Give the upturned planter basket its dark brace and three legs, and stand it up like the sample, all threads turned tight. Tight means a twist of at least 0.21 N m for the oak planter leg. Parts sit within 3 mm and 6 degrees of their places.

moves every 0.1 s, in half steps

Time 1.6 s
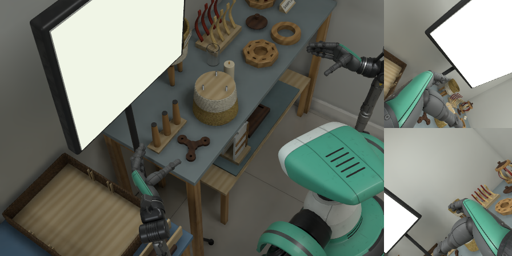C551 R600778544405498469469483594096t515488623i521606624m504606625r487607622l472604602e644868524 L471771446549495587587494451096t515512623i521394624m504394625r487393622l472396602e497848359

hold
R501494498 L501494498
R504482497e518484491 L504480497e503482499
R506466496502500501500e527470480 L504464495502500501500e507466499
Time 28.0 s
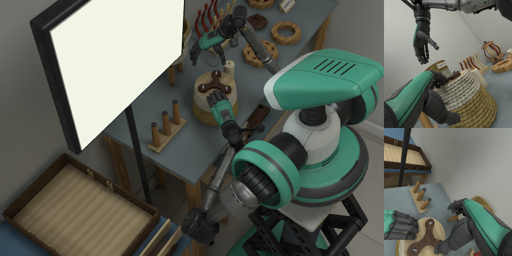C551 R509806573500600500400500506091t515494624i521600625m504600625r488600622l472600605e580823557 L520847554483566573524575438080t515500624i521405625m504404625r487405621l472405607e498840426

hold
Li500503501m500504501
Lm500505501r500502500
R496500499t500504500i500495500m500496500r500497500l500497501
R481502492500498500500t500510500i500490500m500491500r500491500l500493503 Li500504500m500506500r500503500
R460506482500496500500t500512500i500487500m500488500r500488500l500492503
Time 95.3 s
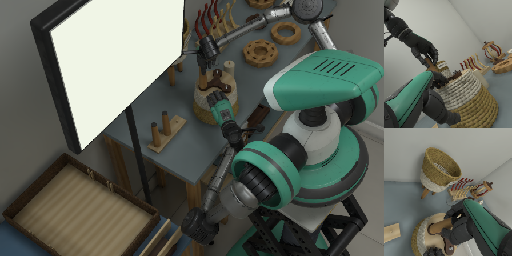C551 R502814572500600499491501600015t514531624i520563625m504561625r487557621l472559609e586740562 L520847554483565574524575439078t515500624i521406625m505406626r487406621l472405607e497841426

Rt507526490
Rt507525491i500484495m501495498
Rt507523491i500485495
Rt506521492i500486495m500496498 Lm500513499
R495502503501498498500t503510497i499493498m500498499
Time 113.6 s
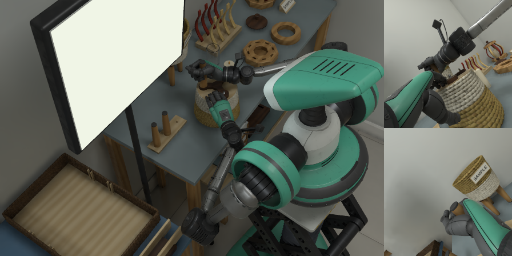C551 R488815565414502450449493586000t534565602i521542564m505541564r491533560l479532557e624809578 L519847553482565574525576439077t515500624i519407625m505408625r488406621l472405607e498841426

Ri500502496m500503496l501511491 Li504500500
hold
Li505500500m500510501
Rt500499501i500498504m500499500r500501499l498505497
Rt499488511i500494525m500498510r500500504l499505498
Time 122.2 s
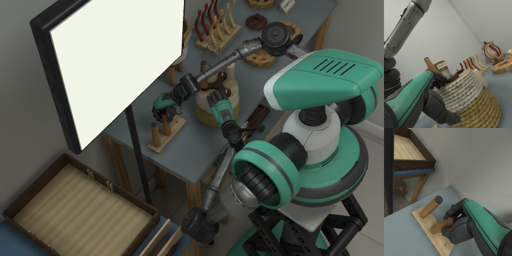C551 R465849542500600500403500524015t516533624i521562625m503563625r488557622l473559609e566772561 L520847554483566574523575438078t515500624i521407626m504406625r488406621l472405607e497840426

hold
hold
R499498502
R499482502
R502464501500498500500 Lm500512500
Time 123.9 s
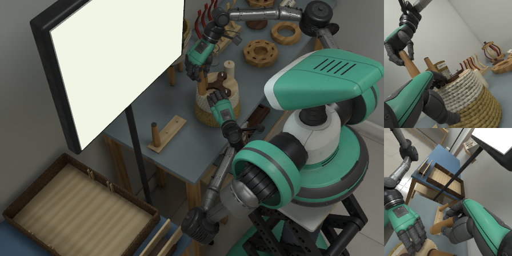C551 R503802554500600500429500429014t516534623i522563625m503564626r488556622l473559609e600766580 L520847554483566574523575438078t515500624i521407625m504406625r488406621l472405607e498840426

R543474521498416499500
R529492519498412499500e451514487
R523500517498412499500t503532485i498479491m502485493e440508481
R521502515498412499500e437502475 Lm500512499
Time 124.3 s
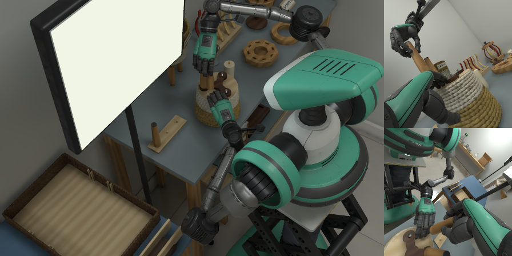C551 R509800557499600500478500402014t516534624i521563625m503564626r488556622l473559609e592769578 L520847554483565574523575438078t515500624i521407625m504406625r488406621l472405607e497840426

R521502515500412497500e434496470
R521504518500414497500
R520506522500426497500e458482472
R521508528500438497500e475442471 Le502500501
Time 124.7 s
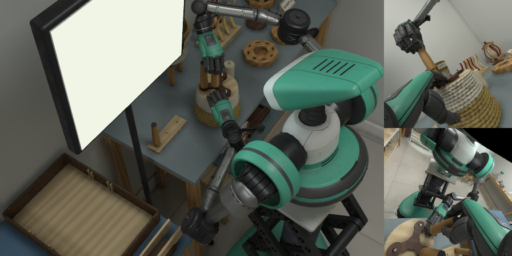C551 R514801561500600500538500408014t516534624i520563625m504564626r488556622l473559609e581768572 L520847554483565574523575438078t515500624i521407625m504406625r488406621l472405607e497841426

R520508538500450500500e482420466
R521514562500470500500e487436468 Lm499512500
R519522579e485462474
R516522577t502528488i500481493m501486494e483482480
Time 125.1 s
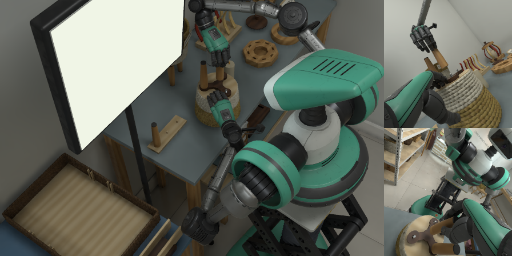C551 R519804575500600499560499420014t516534624i520563625m504564626r488556622l473559609e578755566 L520847554483566574523575438078t515500624i521407625m504407625r488406621l472405607e498840426

R514520567500502500500t502530487i500480492m501485494e480492480
R513520556t502532485i499479491m501485493e474494475
R509518539503496500500t502529487i499481492e477500483
R506518524503492500500t503532486i499480492e491506495
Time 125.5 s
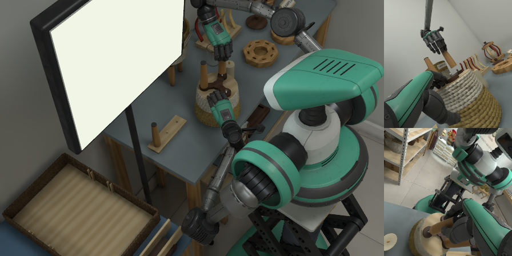C551 R521808585500600499560500420015t515533624i521562625m504564626r488556622l473559609e573754562 L520847554483565574523575438078t515500624i521407625m504406625r488406621l472405607e498841426

Rt502528488i499482493
Rt501522492i498486495m500487495
hold
Lm500512500
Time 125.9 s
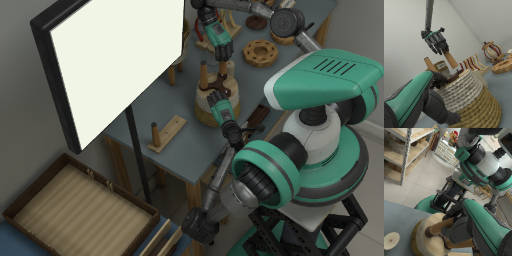C551 R522809586500600500562500422015t515532624i521562625m504563626r488556622l473559609e573754562 L520847554483566574523575438078t515500624i521407625m504406625r488406621l472405607e498840426

hold
hold
R497500503500508500500
R495502506500520500500
R494504508497526500500
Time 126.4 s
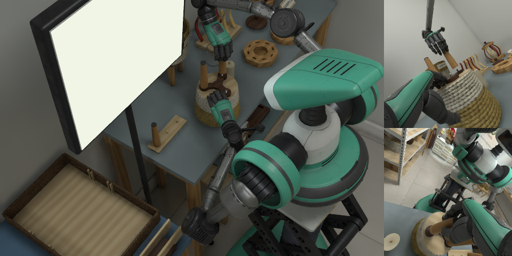C551 R521809586500600500556500417015t515532624i521562625m504563626r488556622l473559609e573755562 L520847554483566574523575438078t515500624i521407625m504406625r488406621l472405607e498840426

R496504507497526500500
R497502503497518500500
R499500502500508500500
R500500500500502500500
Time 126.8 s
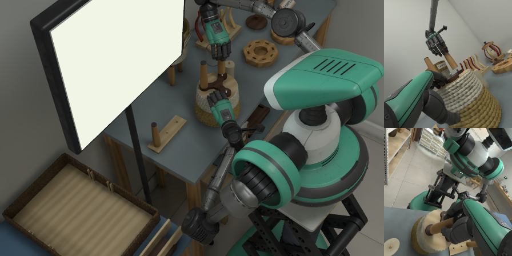C551 R521810587500600498545499411015t515532624i521562625m504563626r488556622l473559609e574757564 L520847554483566574523575438078t515500624i521407625m504406625r488406621l472405607e498840426

hold
hold
R500500500e508504506
R501502498
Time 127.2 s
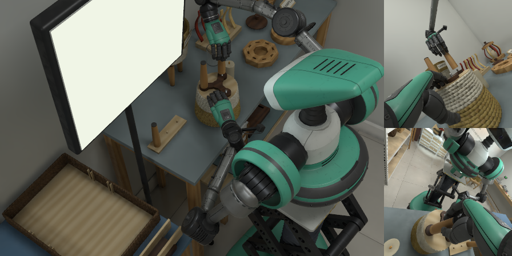C551 R521810587500600498545499411015t515532624i521562625m504563626r488556622l473559609e575757565 L520847554483566574523575438078t515500624i521407625m504406625r488406621l472405607e498840426

R503502500
hold
hold
hold
hold
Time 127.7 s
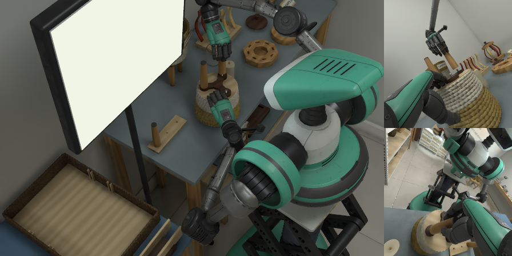C551 R521810587500600498545499411015t515532624i521562625m504563626r488556622l473559609e576757565 L520847554483566574523575438078t515500624i521407625m504406625r488406621l472405607e498840426

R500504500e504508508
R500508500e508510509
R500512500e506506505 Li501501501
R499510502t503523491m501488494e503508505
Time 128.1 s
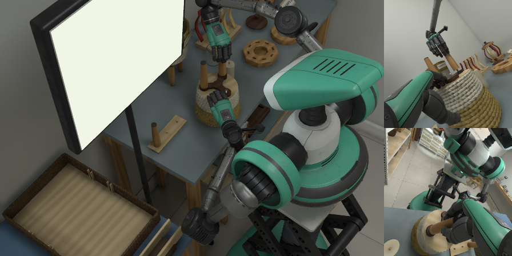C551 R521812586500600498545499411015t515532624i521562625m504563626r488556622l473559609e577758567 L520847554483565574523575438078t515500624i521406626m504406625r488406621l472405607e498841426

R499508502e505508504
R499508502e505508504 Li500501500
hold
R500502500
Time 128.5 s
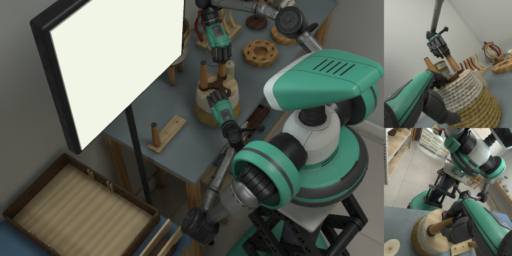C551 R521813586500600499545499411015t517532624i522562625m504562625r488556622l473559609e577760568 L520847554483565574523575438078t515500624i521407626m504407625r488406621l472405607e497841426

Rt501527489i499484494m501487494 Lm500513500
Rt501523492i499486495m501488495
R500502500500502500500t501529488i498483493m501487494
R500502500500508500500t500523492i498486495m501488495
R497502500501516498500t501527489i498484494m501487494e514508512 Li500501499
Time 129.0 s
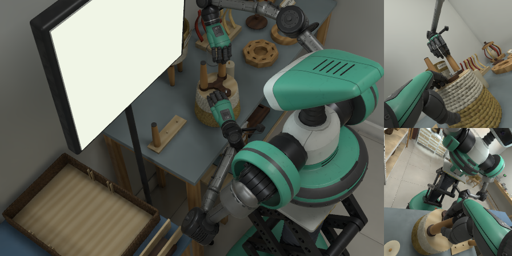C551 R521813586500600499542499409015t516532624i521561625m504563625r488556622l473559609e578760568 L520847554483565574523575439078t515500624i521407626m504407625r488406621l472405607e498841426

R497502500501526498500t502531487i499483493
R497502500501538498500t503534485i499481492m501485493e533506523
R498504499501564498500t502531487i499482493m500486493e564516541 Lm500512499
R498504499501590498500t503532486e599526553
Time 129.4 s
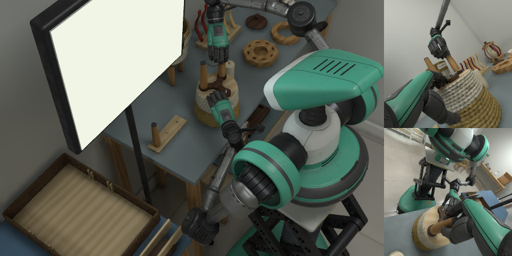C551 R521813586501600500503500400014t516532624i521561625m504562625r488556622l473559609e587762574 L520847554483565574523575439078t515500624i521407625m504407625r488406621l472405607e498840426

R499502502500602500500t503534484i498481492m501486493e616522546
R499502502500604500500 Li501501501
R499502502500606500500t503533485 Lm500512500
R499502502502606501500e607482504
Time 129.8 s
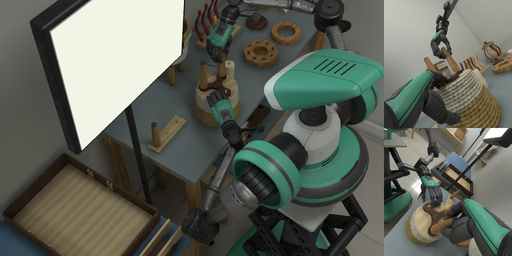C551 R521813586501600500432501427015t516532624i520562625m504563625r488556622l473559609e611763581 L520847554483565574523575438078t515500624i521407625m504406625r488406621l472405607e498840426

R497502503502606501500
R497502503500604500500e570464486
R497502503500596500500
R497502503500590500500
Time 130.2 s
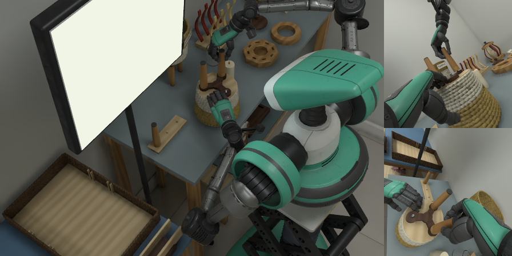C551 R521813586501600500401501484015t516532624i520562625m505563625r488556622l473559609e626756578 L520847554483566574523575438078t515500624i521406625m504406625r488406621l472405607e498841426

R499502504500584500500e506436471
R500502503501580498500e492440472
R500504503501580498500t501533485e485470487
R499504504500586497500e472498502
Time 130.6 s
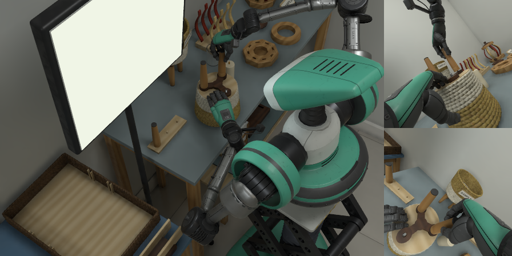C551 R520813585500600500414500550015t516532624i519562625m505563625r488556622l473559609e626746574 L520847554483566574523575438078t515500624i522406625m504406625r488406621l472405607e498840426

R499504504500596497500e456516512 Li500502500
R499504504501602498500e437520512
R499504504501604498500
R499504504503606497500
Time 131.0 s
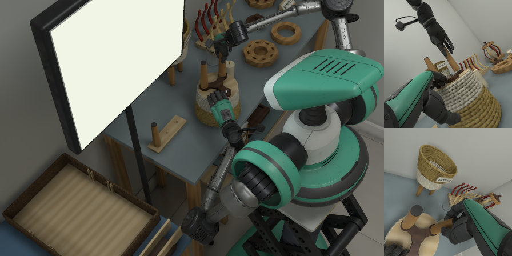C551 R520813586499600499462500592015t516532624i519561625m505563625r488556622l473559609e613747575 L520847554483566574523575438078t515500624i521407625m504406625r488406621l472405607e498841426

R499504504501606496500 Lm499513499
R500504503500606497500 Li499502500
R502504504501606498500e408504472
R503504503501606498500e413504466
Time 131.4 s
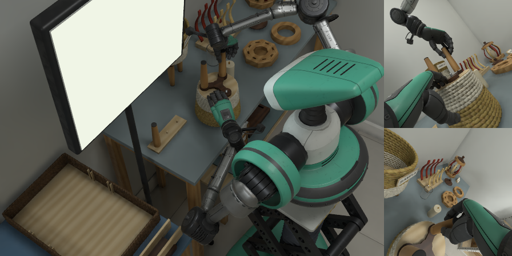C551 R520813587499600500548500588015t516532624i519561625m505563625r488556622l473559609e593746570 L520847554483566574523575438078t515500624i521407625m504407625r488406621l472405607e498840426

R502504501500606497500
R500504500498604499500 Li500501501
R500504500498604499500e440540484
R501504498498604499500e444532479
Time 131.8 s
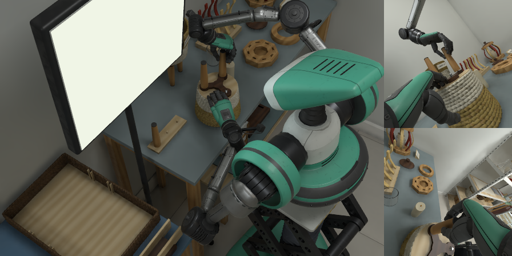C551 R521813587500600500596500528015t515532624i519561625m505563625r488556622l473559609e579752565 L520847554483566574523575438078t515500624i521407626m504407625r488406621l472405607e498841426

R501506498498604499500e451516469
R500504497500574500500
Re485502490 Lm499513500
R496504499497506500500
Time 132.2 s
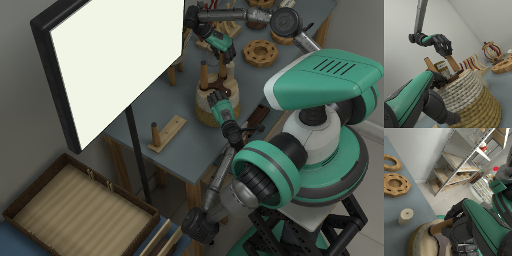C551 R521814587500600501599500485015t515532624i519561625m505563625r488556622l473559609e572754560 L520847554483565574523575438078t515500624i521407626m504407625r488406621l472405607e498841426

hold
Li501501500
Rt501530487i501483493m500486494 Lm500512500
R497504497499498502500t500514496i501492498m500494498
R497504497499496502500t500499500i499500500m501500500
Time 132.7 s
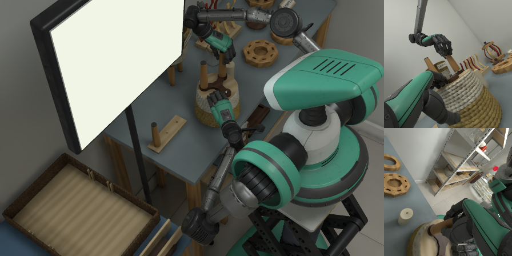C551 R521814587500600501599500485016t516532624i521562625m504564625r488556622l473559609e571754560 L520847554483565574523575439078t515500624i521407626m504407625r488406621l472405607e498841426

R498504499497484500500i499501500m501501500r500501500l500501500 Lm500512500
R498504499497470500500t499499500i499502500m500502500r500502500l500502500 Li501501499
R497504497497442500500t499499500i499502500m500502500r500503500l500503500
R497502497497412500500t499497500i499504500m500504500r500505500l500505500
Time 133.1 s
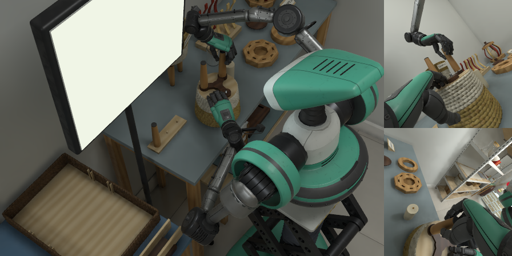C551 R521814586500600500598500518022t516529625i519565625m505566625r488559622l473562609e573751560 L520847554483565574523575439077t515500624i521407625m504407625r488406621l472405607e498841426

R497500500497396500500t499490500i500510500m500508500r500514500l499512500
R497498500499392502500i501511500m499506500l500512500
R497498500499392502500t500494500i502506500m499503500r500510500l500509500 Li501500501m500512500
R498500499497394500500t500499500i502500500e579484533
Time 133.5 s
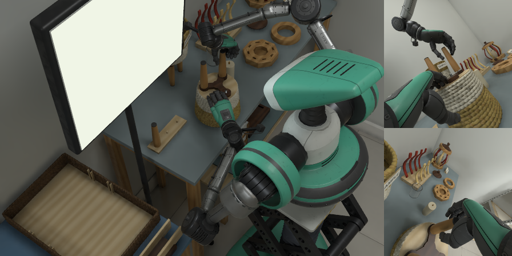C551 R520814586500600500554500584038t515520625i520575625m504573625r488572622l472574610e586742563 L520847554483565574523575439078t515500624i521407625m504407625r488406621l472405607e498841426

R500502497497394500500i501497500e590504545
R500502500499392502500e598524551 Lm500512500
R502500501499392502500i500499500
R502500501499392502500
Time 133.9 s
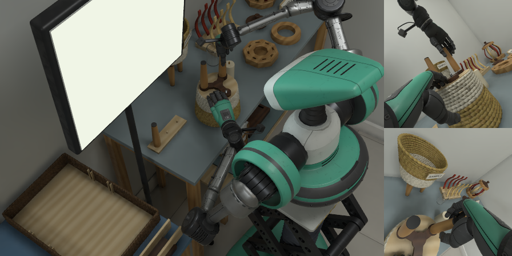C551 R520813586501600499476501597037t515521625i521572625m504572625r488573622l472575610e606746573 L520847554483565574523575438078t515500624i521407625m504407625r488406621l472405607e498840426

R500500500499392502500e599536526
R500502500499394502500 Li500501500
R502502501499398502500e572542514
R503500503496406502500
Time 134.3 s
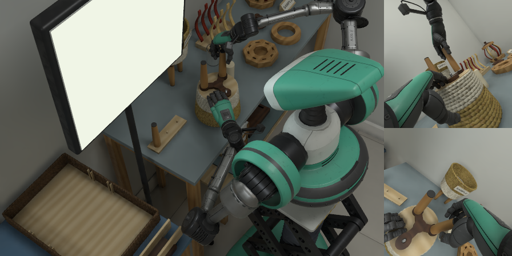C551 R520813585501600501419500559037t515521625i521572625m504572625r488573622l472575610e625754578 L520847554483565574523575438078t515500624i521407625m504407625r488406621l472405607e498841426

R502500504496410502500
R500502503497410500500e511550515
R499502504497410500500e492564519
R502504504497406500500e473566519
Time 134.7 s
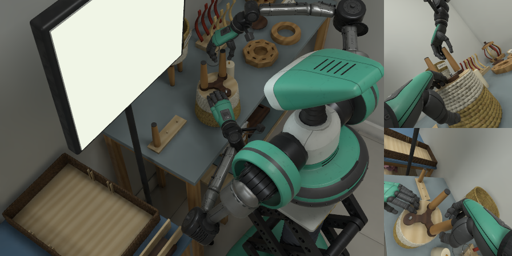C551 R521813586501600501401501486037t515521625i521572625m504572625r488573622l472575610e628765581 L520847554483566574523575438078t515500624i521407625m504407625r488406621l472405607e498840426

R502504504497400500500 Lm499512499
R500502503497394500500
R499498502497392500500
R500502500497392500500e400508494 Li500501500
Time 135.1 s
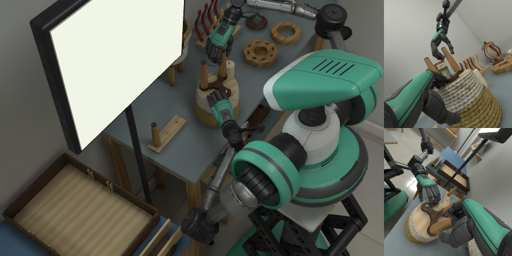C551 R521813586500600501432501427037t515521625i521572625m504572625r488573622l472575610e614773583 L520847554483565574523575438078t515500624i521407625m504407625r488406621l472405607e497841426

R499502502497390500500
R499500502500390500500e384492473
R497504500500392500500
R497500500500412497500e403488463
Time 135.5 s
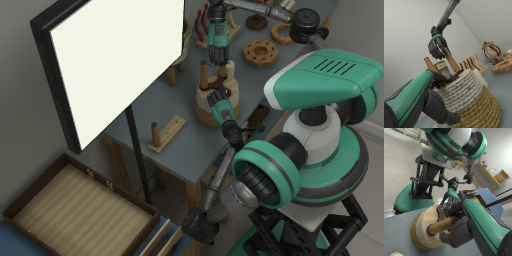C551 R521814586499600500507500400037t515521625i521572625m504572625r488573622l472575610e591772578 L520847554483566574523575438078t515500624i521407625m504407625r488406621l472405607e498840426

R498500499500434497500e433470464 Lm500511500
R500500500501446498500e449446462
R499500502501450498500e448438453 Le499498502
R499498504501456498500e450450450
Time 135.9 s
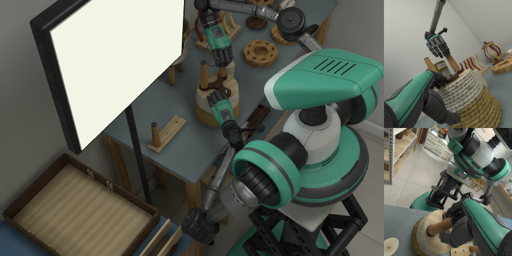C551 R521814586500600499553499415037t515521625i521572625m504572625r488573622l472575610e578763569 L520847554483566574523575438078t515500624i521407625m504406625r488406621l472405607e498840426

R499498504500462500500e461460454
R499498504502474501500 Li500501501
R500502503501488498500
Lm499512500
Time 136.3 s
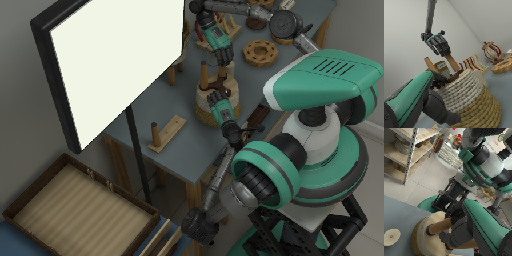C551 R521813586500600500566500425037t515521625i521572625m504572625r488573622l472575610e572758563 L520847554483566574523575438078t515500624i521406626m504406625r488406621l472405607e497841426

R502502501500500500500 Li500502500
hold
hold
R497502503t500507500i500495500m500494500r500494500l500495500e495498493
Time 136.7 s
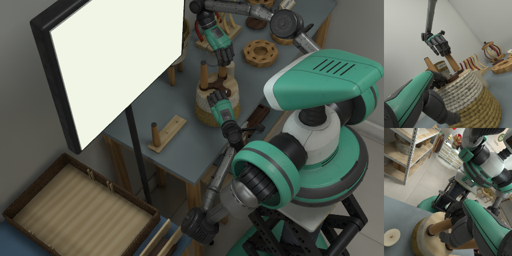C551 R521813586500600500566500425036t515521625i521572625m504572625r488573622l472575610e573758563 L520847554483566574523575438078t515500624i521407626m504406625r488406621l472405607e497841426

Rt500512500i500489500m500489500r500488500l500490500e492496491
R499500502500502500500t500505499i500498500m500499500r500494500l500494500
Rt501516496i500492498m500496499r500494499l500494500 Li501502500
R500500503500502500500t500499500i500499500m500496500l500496500
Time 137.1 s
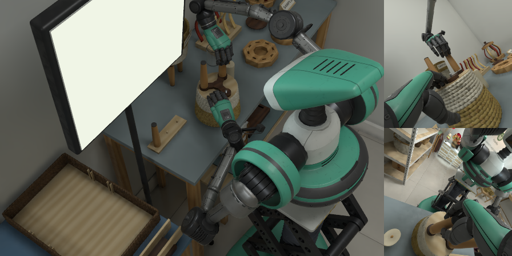C551 R521814586500600500565500424019t515531624i521565625m504566625r488564622l472566610e572757562 L520847554483565574523575438078t515500624i521407625m504407625r488406621l472405607e498840426

R499500502500504500500t501511497i500493499m500495499r500496500l500495500
R500500500500516500500t503523491i499486496m500494498r500497500
R500502500500536500500t504530487i499483494m500493496e526506525
R500502500501566498500e555510544
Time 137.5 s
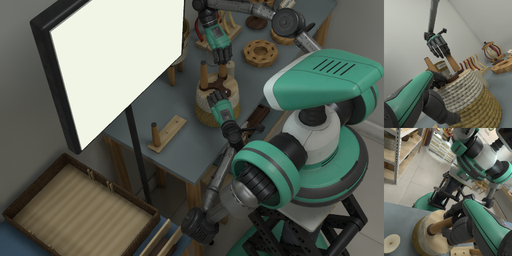C551 R521814586500600500554500416016t515532623i521564625m504563625r488560621l472562610e574758565 L520847554483565574523575438078t515500624i521407625m504407625r488406621l472405607e498840426

R500502500500594500500t504531486i499481493m501491496r500498500l500499500e586508560
R501502498500608500500t504533485i499479493m501490497e610510565
R500502497500612500500i499479492e628520559
R498502499500612500500i499480492e630530547
